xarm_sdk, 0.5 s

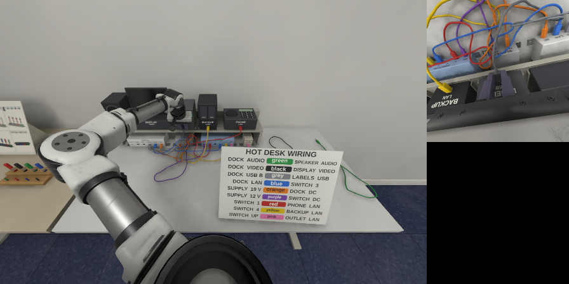R 868 159 153, 36 0 -93, 0 100 0, 15. Base. Head 0 43. Camera 252 0 623, 73 0 -68, 0 -100 0
arm.set_servo_cartesian([868.3, 158.7, 152.6, 180.0, 21.2, 180.0])
arm.set_gripper_position(116)
base.move(0.0, 0.0, 0.0)
head.move(-0.1, 43.0)

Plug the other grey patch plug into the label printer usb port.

arm.set_servo_cartesian([878.8, 158.7, 152.7, 180.0, 21.9, 180.0])
arm.set_gripper_position(0)
base.move(0.2, 0.0, 0.0)
